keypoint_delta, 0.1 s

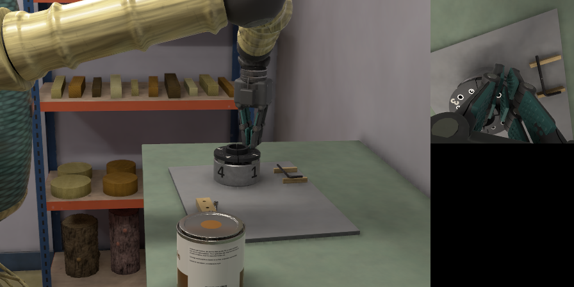R 96 421 1460, 0 100 0, 92 0 -39, 8. Base. Camera 517, 0 29 96, 100 -2 0

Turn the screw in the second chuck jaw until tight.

R503499498509500500492500499 B500500500
